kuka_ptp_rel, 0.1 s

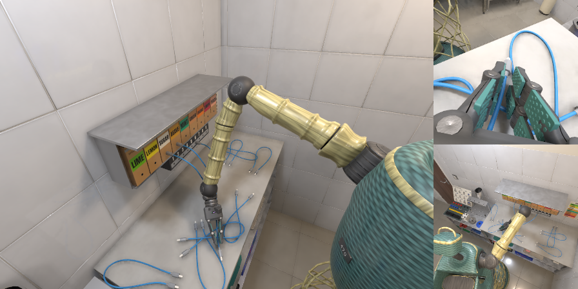R joints 113 33 11 108 -154 42 -152, 570 -185 41, -25 76 -60, 95 31 -1, 14. Torso joints 781. Base. Camera 501 319 919, 10 -81 -57, -99 -10 -2

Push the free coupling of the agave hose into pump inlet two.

PTP_REL {A1 -0.26, A2 -0.16, A3 0.12, A4 -0.08, A5 0.09, A6 -0.27, A7 -0.05}
